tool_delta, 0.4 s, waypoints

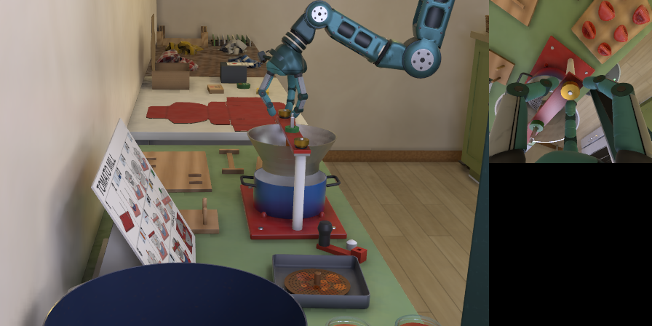R 109 379 1675, 0 100 0, 98 0 19, 45, tips 0 -31 152, 28 16 151, -26 15 152. Base. Camera 1356, 1 30 96, 100 -2 0

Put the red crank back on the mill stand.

R498500485500500499501t500499500i500500501m499501500 B500500500
